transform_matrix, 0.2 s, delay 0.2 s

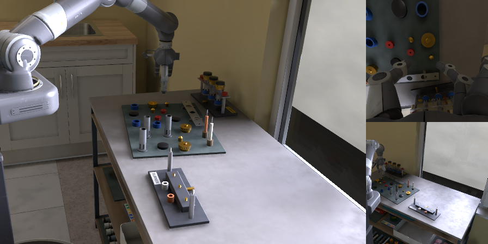R 753 180 126, -1 0 -100, 55 83 -1, 63, tips 0 -52 176, 30 125 156, 0 34 178, -30 124 158. Base. Camera -284 -1272 759, 57 71 -42, 80 -60 6
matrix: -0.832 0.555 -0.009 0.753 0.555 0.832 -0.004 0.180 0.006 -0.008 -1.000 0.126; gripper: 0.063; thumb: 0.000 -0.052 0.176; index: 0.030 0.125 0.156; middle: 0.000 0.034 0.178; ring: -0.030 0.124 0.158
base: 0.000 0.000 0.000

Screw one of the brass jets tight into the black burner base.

matrix: -0.796 0.605 0.001 0.779 0.605 0.796 0.000 0.186 -0.001 0.001 -1.000 0.068; gripper: 0.042; thumb: 0.000 -0.035 0.176; index: 0.030 0.124 0.157; middle: 0.000 0.030 0.178
